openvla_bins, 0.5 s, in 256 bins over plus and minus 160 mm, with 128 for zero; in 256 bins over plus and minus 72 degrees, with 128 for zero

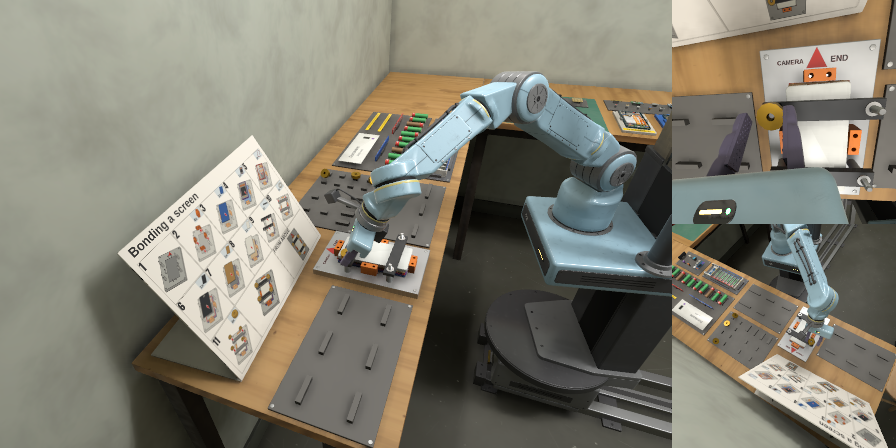R 31 51 850, -42 66 62, 22 -59 77, 38. Base. Camera 619, -3 -80 -60

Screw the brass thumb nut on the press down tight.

125 120 119 128 128 128 135 128 128 128
